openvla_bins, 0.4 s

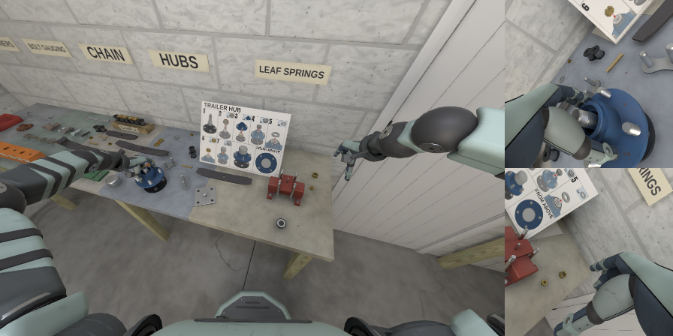R 278 -9 523, 0 67 75, 1 -75 67, 62, tips 13 -10 103, 14 89 104, 5 39 73, -9 35 73. L -457 23 733, 0 67 74, -24 72 -65, 66, tips 13 0 105, 20 -79 105, 5 -79 105, -8 -34 55. Base. Camera 646, 0 -67 -75

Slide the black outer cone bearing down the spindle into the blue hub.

128 128 130 128 128 128 192 128 129 128 128 127 128 128 128 127 128 129 124 128 127 127 128 128 128 211 128 128 128 128 128 128 128 128 128 128 128 128 128 128 128
